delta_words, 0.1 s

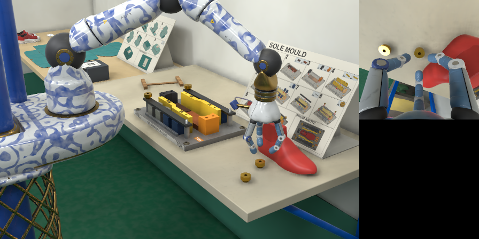R 229 599 1178, 0 100 0, 85 0 52, 42, tips 0 -29 147, 25 15 146, -25 14 147. Base. Camera 1487, -1 40 92, 100 1 0

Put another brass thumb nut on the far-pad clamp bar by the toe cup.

R down 4 tipaway 0 close 1t500501500i500499500m500500500 B500500500
